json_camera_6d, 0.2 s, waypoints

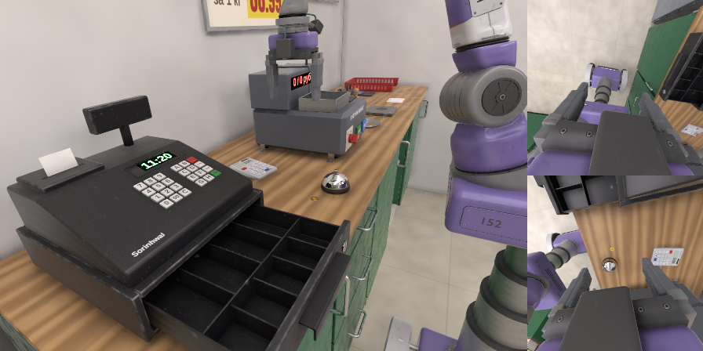R 69 -185 659, 7 90 43, -85 -17 49, 94. L 326 -35 193, 7 90 43, -85 -17 49, 94. Camera 1306, -7 -90 -43
{"right": {"position": [0.069, -0.185, 0.659], "rotation": [-0.518, 0.401, -0.755, -0.852, -0.171, 0.494], "gripper": 0.094}, "left": {"position": [0.326, -0.035, 0.193], "rotation": [-0.517, 0.401, -0.756, -0.853, -0.170, 0.493], "gripper": 0.094}}

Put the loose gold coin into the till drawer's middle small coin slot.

{"right": {"position": [0.069, -0.185, 0.659], "rotation": [-0.518, 0.401, -0.755, -0.852, -0.171, 0.494], "gripper": 0.054}, "left": {"position": [0.326, -0.035, 0.193], "rotation": [-0.517, 0.401, -0.756, -0.853, -0.170, 0.493], "gripper": 0.094}}
